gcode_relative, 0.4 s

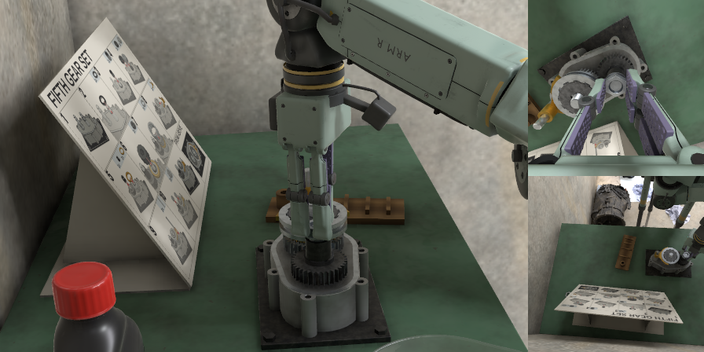R 472 217 133, 0 0 -100, 5 100 0, 26. Base. Camera 196 985 527, 37 -84 -39, -92 -38 -5

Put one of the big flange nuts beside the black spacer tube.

G91 G1 X0.0 Y0.0 Z0.0 A0.0 B0.0 C-0.1 S39.3
